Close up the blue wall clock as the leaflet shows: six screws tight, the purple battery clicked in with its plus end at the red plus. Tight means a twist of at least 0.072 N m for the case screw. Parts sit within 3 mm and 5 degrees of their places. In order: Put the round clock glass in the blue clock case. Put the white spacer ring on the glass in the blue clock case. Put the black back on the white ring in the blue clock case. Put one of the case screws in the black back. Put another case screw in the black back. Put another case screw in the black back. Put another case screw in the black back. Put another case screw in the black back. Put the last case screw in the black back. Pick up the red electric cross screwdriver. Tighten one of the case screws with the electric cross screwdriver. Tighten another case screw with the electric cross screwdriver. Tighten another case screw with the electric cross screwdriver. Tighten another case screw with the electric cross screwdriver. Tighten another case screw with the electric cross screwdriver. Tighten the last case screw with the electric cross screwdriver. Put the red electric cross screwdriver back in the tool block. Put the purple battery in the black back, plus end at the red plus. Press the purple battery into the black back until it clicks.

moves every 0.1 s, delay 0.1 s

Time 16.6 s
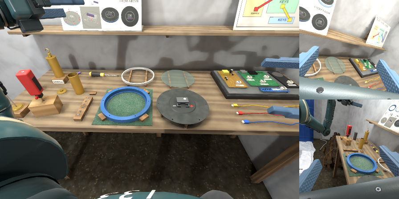C542 R563542311404508527522458588110e609586237 L449511355563507577575469441110e401581304 E525541

hold
R500497500 L500497500
R500490500e500491500 L500490500e500490500
R500482500e500482500 L500483500e501483500
R500478500e500478500 L500479500e500479500
R500481500e500480500 L500480500e500480500
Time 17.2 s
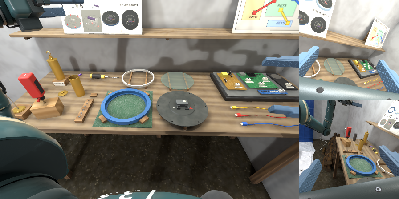C541 R563541311404508528522458588110e610585238 L449511355563507577575469441110e401580304 E525541

R500485500e499483499 L500484500e501484499
R500493500
hold
hold
hold
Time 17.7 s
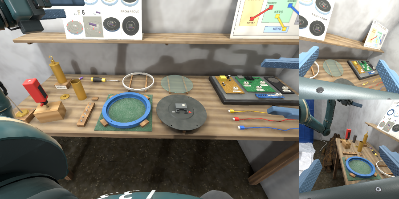C542 R563542311404508528522458588110e609586237 L449511355563507577575469441110e401581304 E525541

hold
R500500500
R499501501499500500500
R498503502496501498500
R496506504492502497500
R495510505489503495500
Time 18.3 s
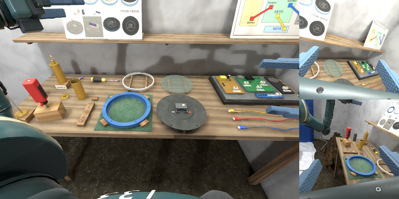C542 R562543312405512528522463590110e610585237 L449511355563507577575469441110e401581304 E525541

R494514507485505494500
R494518509482507493500
R494522510479510492500e511485497
R497526510477513491500e513483495
R500529509476515490500e513482495
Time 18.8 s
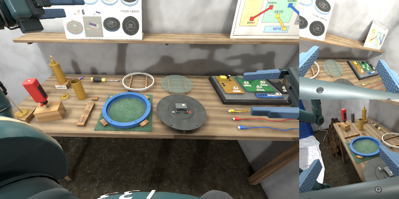C542 R560554316413535535534492594110e615578236 L449511355563507577575469441110e401581304 E525541

R503531509475518490500e513480495
R508533509475521491500e513479493
R513534507477524491500e513479491
R518535505478526491500e513479490
R523534503480528492500e512479489
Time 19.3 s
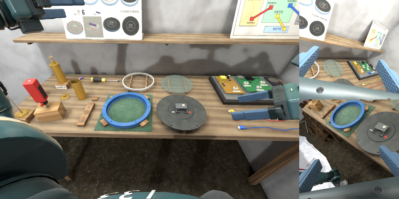C542 R565572321438566543570521568110e622567232 L449511355563507577575469441110e401581304 E525541

R527533501482530494500e511479487
R529530498485530495500e510480486
R530528496488530495500e509481486
R531526495490529496500e508482486
R531523494493528498500e507484485
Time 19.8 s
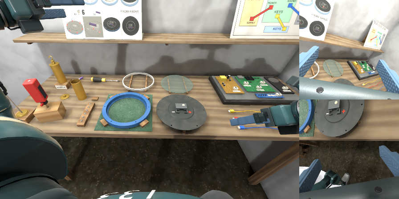C542 R581588319471582549596525514110e627557225 L449511355563507577575469441110e401581304 E525541

R530520492495526499500e506486484
R528517491496524500500e504488487
R525514491497521500500e503489489
R521512491499518500500e503491488
R517509492500515500500e502493490
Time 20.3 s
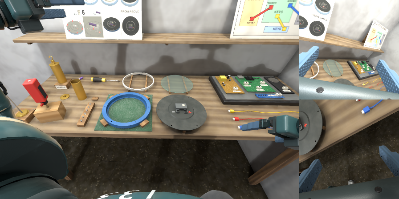C542 R596597315493585552593525472110e629550217 L449512355563507577575469441110e401581304 E525541

R514507493499513501500e502493492
R510505495500509501500e501496494
R506504497500505500500e501499495
R502502498e500500499
Re500498501
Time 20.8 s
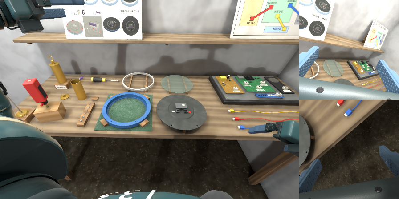C542 R600600312500585552587526458110e630549215 L449511355563507577575469441110e401581304 E525541

R500500500500500500500
hold
hold
hold
L502501501499500500500
L505503503498501499500
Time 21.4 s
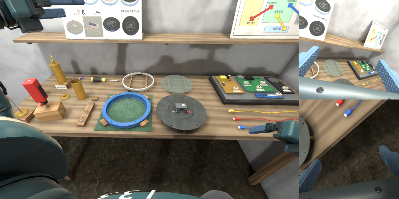C542 R600600312500585552587526458110e630548215 L450512355563507577575469442110e401581304 E525541

L508506506496502498500e506502504
L512508508495503497500e509503506
L515510509493503497500e508503506
L519513510492504497500e509503507
L523515511491505497500e511503508
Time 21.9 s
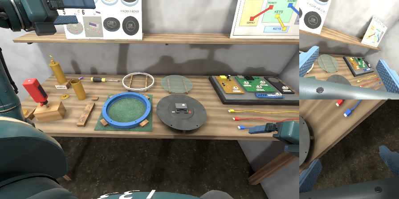C542 R600600312500585552587526458110e630548215 L457516359568512573570459441110e405582307 E525541

L529517512489505496500e513503509
L533519511488505497500e515503510
L537520510488506497500e517503511
L542522509487507498500e519502512
L546524506486507499500e520501512
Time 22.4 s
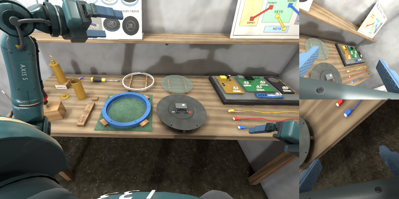C542 R600600312500585552587526458110e630548215 L476527365576523561561443445110e413584312 E525541

L550524503486507500500e521500513
L553526500486507501500
L556527496486507502500
L558528491487507503500e525498513
L559529487488506505500e524495513
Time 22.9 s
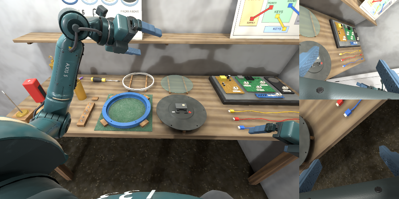C542 R600600312500585552587526458110e630548215 L506542364582539542557431454110e426583319 E525541

L557530483489506507500e525494513
L556531479490506508500e526493512
L553533477491505509500e526491511
L549533475492504510500e525490511
L545533474494504511500e525489510
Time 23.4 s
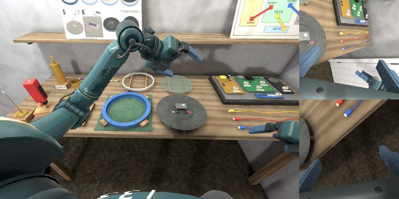C542 R600600312500585552587526458110e630548215 L536559353577559525564433461110e440579326 E525541

L540534474496503511500e524488509
L535535474498502512500e523488507
L529534475499501512500e522488506
L524533477500501511500e520487506
L519533481502501511500e518487505
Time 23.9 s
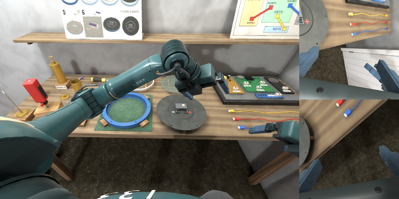C542 R600600312500585552587526458110e630548215 L554578339563575521575447461110e453572330 E525541

L515531484503500511500e518487504
L511528487503499510500e516488503
L508525490504499509500e514489503
L505522493504500507500e512490502
L503519495504500506500e509490502
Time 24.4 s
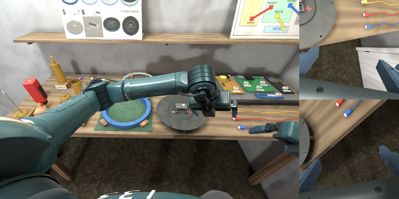C542 R600600312500585552587526458110e630548215 L560592333549583527584464459110e461566331 E525541

L502517496504499506500e509492501
L501513498503499505500e507493501
L501510499502499504500e505494501
L500507500502500502500e504497500
L500504499501500501500e502499500
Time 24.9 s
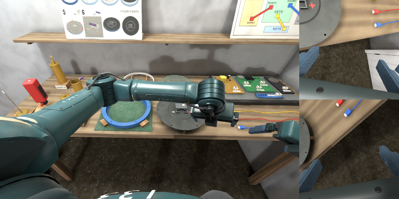C542 R600600312500585552587526458110e630548215 L560599332541585532587474458110e465562332 E525541

hold
L500500500
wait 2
B503500504
B513501514
B527503529
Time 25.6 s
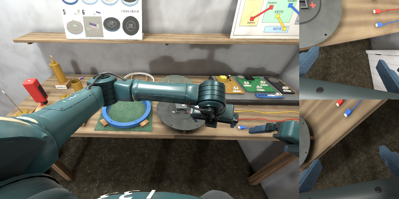C541 R600599312500585552587526458110e630548217 L560599332541585532587474458110e465562333 E525541

B540504543
B550506555
B557507562
B560508566
B561508567
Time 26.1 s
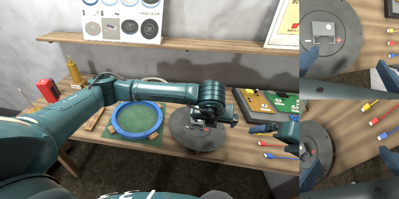C541 R600600312500585552587526458110e631548222 L560600332541585532587474458110e463562334 E525541

B557507563
B549506555
B540505545
B528503531
B515501516
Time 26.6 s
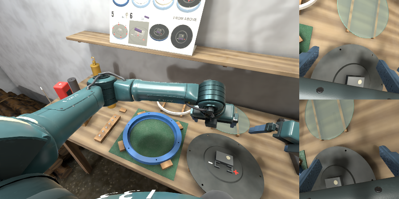C542 R600600312500585552587526458110e630548217 L560600332541585532587474458110e465562332 E525541

hold
hold
hold
hold
hold
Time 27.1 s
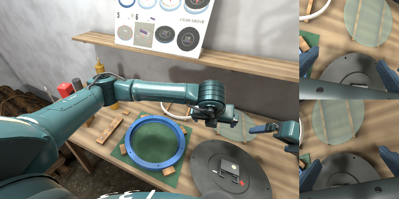C542 R600600312500585552587526458110e630548215 L560600332541585532587474458110e465562332 E525541

hold
hold
E492509
E474528
E456546
E453548
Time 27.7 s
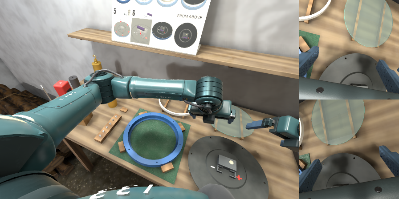C545 R595598319497585552589526463110e631547223 L554598336539585534589474463110e459561330 E522545

E467534
hold
hold
hold
hold
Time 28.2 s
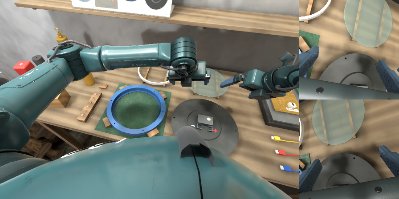C553 R582595333489585551594526476110e630544243 L539595344534585540594474476110e446558325 E514553

hold
hold
R503504508500500500495 L503504508500500500495
R506509517500500500484 L508509516500500500484
R509514526 L512514525
R512517532500500500483 L515516531500500500482
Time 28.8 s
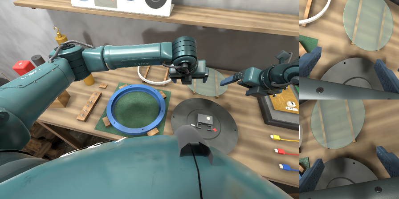C553 R584599340489585551594526476094e629546248 L542599351534585539594474476094e448559325 E514553

R514519535 L516518535
R514519536500501500489 L517519536500500500489
R513518535 L517518536
R512516532501500500495 L515515532501500499495
R509512525501500500500 L512511524
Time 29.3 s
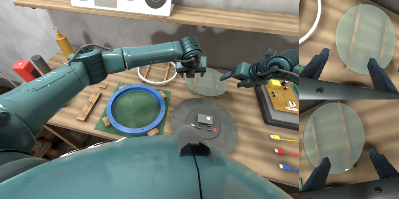C554 R591609358489585551594526476070e622551260 L550609369534586539594474476070e461560323 E514553

R506508517 L508508517
R503504508 L504504509
hold
hold
R500500500
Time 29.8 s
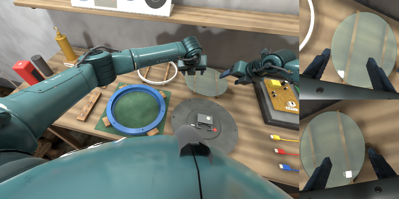C553 R593611363490585551594526476070e620552264 L552611374534585540593474476070e465561322 E514553

R501501502 L500501501
R502506507 L501506507
R502512512 L502513513
R503517516500501500500 L503518517500501501500
R504518517 L503519518
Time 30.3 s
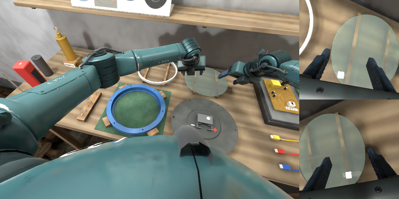C554 R594615368490585551593526476070e616555267 L553616379534585540594474476070e469561320 E514553

R503518512e489505512 L503518513
R501517507 L503517508
R498512505 L504513504
R496509503 L505509501
R495504502500500500500 L506504499
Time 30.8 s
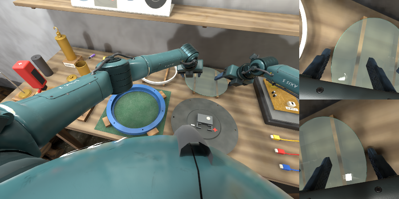C554 R594623372490585551593526475070e612558272 L555624382534586539594475475070e478563316 E514553

R493502502 L507501499
R492500502 L508500499
R491500502 L509499497
R490499502 L509499496
L509498496500501498500
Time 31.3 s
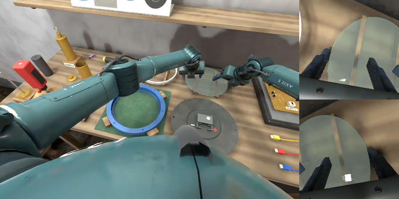C553 R593624372492586551594524474072e611558273 L556625383532586540594476476072e482562314 E514553

hold
hold
R489493501 L509492494
R488486499 L509486492
R488480497 L508480489
R488478496 L508477488
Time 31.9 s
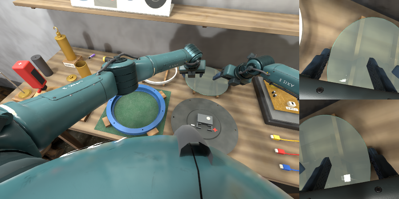C554 R593620371493586551594524474072e613556272 L556621382531586540594477477072e478561316 E514553

R488478496 L508478488
R488480497 L508480489
R488488499 L508487491
hold
R490497502
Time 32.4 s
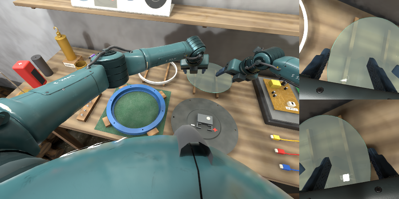C553 R592613369493586551594524474072e615553270 L555614379531586541594477477072e474559319 E514553

hold
R488497501 L508497494
R480496498 L500497491
R469496494 L489497486
R459496489 L478497481
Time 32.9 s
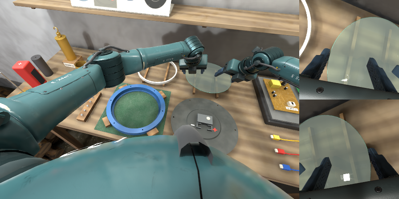C554 R588613367493586551593524474072e615552269 L551613377531586541594477477072e467560321 E514553

R453496486 L472496479
R451496485 L470496477
R450496484 L469497477
R450496484 L469498478
R449497483e492501509 L468497478
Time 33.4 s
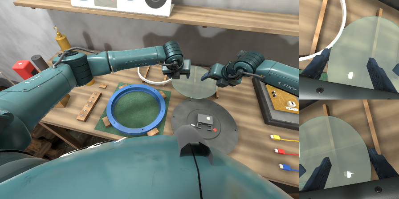C554 R568612359493586551594523473072e614553270 L531613369531586541594477477072e442563324 E514553

R449497483 L468497477
R449496483 L468496478
R450496483 L469496478
R450496483 L469497478
R450496483 L468497478e461494487
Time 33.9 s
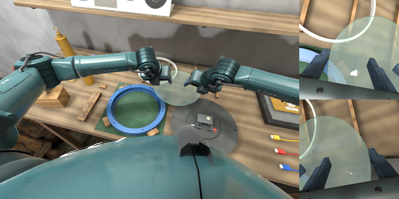C554 R546612350493586551594523473072e609555276 L510612359531586541594477477072e419563319 E514553

R450496483 L469496479
R450496483 L469496479
R450496483e476505517 L469497478
R451497483e474504517 L469498478499502497500
R452497483 L471498479
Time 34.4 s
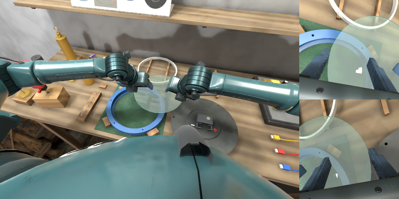C554 R525611341493586551594523473072e597558284 L488612350531586541595477477072e399559309 E514553

R456498484 L476499481
R462499487 L481499484
R464500489 L483500485
R466500489 L485500485
R469500490 L488501486
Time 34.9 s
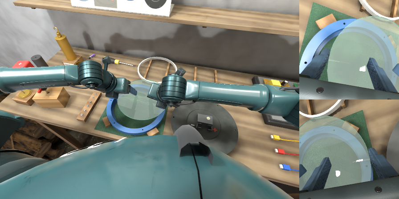C554 R509612334493586551594523474073e586561290 L472613344531586541595477477073e385554297 E514553

R472499492 L491501488
R480498496 L499499491
R487498498
hold
hold
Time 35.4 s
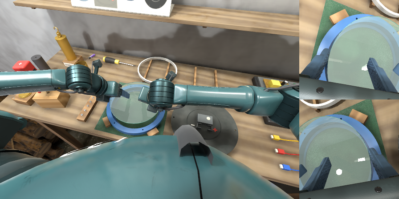C554 R504613332493586551594523474073e581563291 L467613341530586541595478477073e381552293 E514553

hold
R491501499 L508501496
R492504499 L507504495
R493506498 L507506495
R494506498 L506505496
R495505499 L505505497
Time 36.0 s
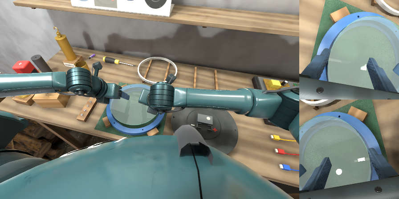C554 R504616331492586551594524474072e581564290 L467616341531586541594477476072e381552292 E514553

R495504500 L505504497499501497500
R496504500500499502500 L504503498
R497503499 L504502498
R498501499 L503500498
R499500500 L502499498
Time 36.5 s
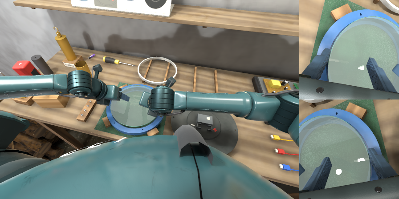C554 R504618331491586551594524475071e582566289 L467618341533586540594475476071e381553292 E514553

R500499500 L501499499
R501499499 L500499499
R502499499 L499499500
R502499499e503495501 L498499500
R502499500e503496501 L498498501
